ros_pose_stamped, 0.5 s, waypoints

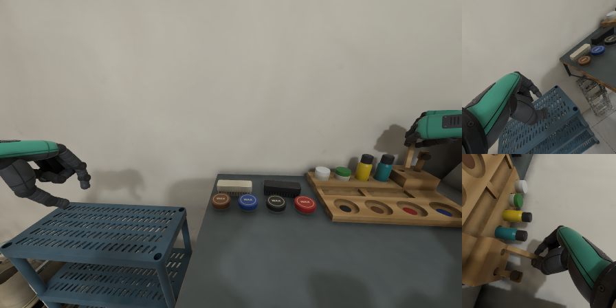R 727 -466 154, 73 -21 -65, 33 94 7, 1, tips 15 34 125, 16 56 126, 7 45 63, -11 43 56, -22 42 51. L 433 328 159, 23 -15 -96, -95 16 -25, 14, tips 15 -26 124, 15 -68 125, 6 -43 74, -10 -40 66, -21 -39 60. Base. Head 6 10. Camera 205 10 342, 91 10 -40, 10 -99 -3
right_pose: {position: {x: 0.7266, y: -0.4659, z: 0.1537}, orientation: {x: 0.167, y: 0.892, z: -0.040, w: 0.419}}
right_gripper: {position: 0.0014}
right_thumb: {thumb_x: 0.0150, thumb_y: 0.0340, thumb_z: 0.1250}
right_index: {index_x: 0.0164, index_y: 0.0556, index_z: 0.1258}
right_middle: {middle_x: 0.0066, middle_y: 0.0451, middle_z: 0.0626}
right_ring: {ring_x: -0.0106, ring_y: 0.0431, ring_z: 0.0560}
right_little: {little_x: -0.0219, little_y: 0.0418, little_z: 0.0512}
left_pose: {position: {x: 0.4328, y: 0.3280, z: 0.1593}, orientation: {x: -0.633, y: 0.762, z: -0.132, w: 0.041}}
left_gripper: {position: 0.0145}
left_thumb: {thumb_x: 0.0150, thumb_y: -0.0261, thumb_z: 0.1242}
left_index: {index_x: 0.0152, index_y: -0.0678, index_z: 0.1254}
left_middle: {middle_x: 0.0064, middle_y: -0.0434, middle_z: 0.0743}
left_ring: {ring_x: -0.0100, ring_y: -0.0402, ring_z: 0.0659}
left_little: {little_x: -0.0212, little_y: -0.0389, little_z: 0.0596}
base: {forward: 0.0000, left: 0.0000, turn_left: 0.000}
head: {pan: 0.105, tilt: 0.174}

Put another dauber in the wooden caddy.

right_pose: {position: {x: 0.7467, y: -0.4736, z: 0.1379}, orientation: {x: 0.163, y: 0.889, z: -0.045, w: 0.426}}
right_gripper: {position: 0.0000}
right_thumb: {thumb_x: 0.0160, thumb_y: 0.0420, thumb_z: 0.1230}
right_index: {index_x: 0.0169, index_y: 0.0484, index_z: 0.1238}
right_middle: {middle_x: 0.0066, middle_y: 0.0454, middle_z: 0.0633}
right_ring: {ring_x: -0.0103, ring_y: 0.0434, ring_z: 0.0559}
right_little: {little_x: -0.0215, little_y: 0.0418, little_z: 0.0513}
left_pose: {position: {x: 0.4324, y: 0.3281, z: 0.1593}, orientation: {x: -0.633, y: 0.762, z: -0.133, w: 0.041}}
left_thumb: {thumb_x: 0.0150, thumb_y: -0.0263, thumb_z: 0.1242}
left_index: {index_x: 0.0152, index_y: -0.0680, index_z: 0.1252}
left_middle: {middle_x: 0.0064, middle_y: -0.0435, middle_z: 0.0745}
left_ring: {ring_x: -0.0100, ring_y: -0.0401, ring_z: 0.0659}
left_little: {little_x: -0.0209, little_y: -0.0389, little_z: 0.0596}
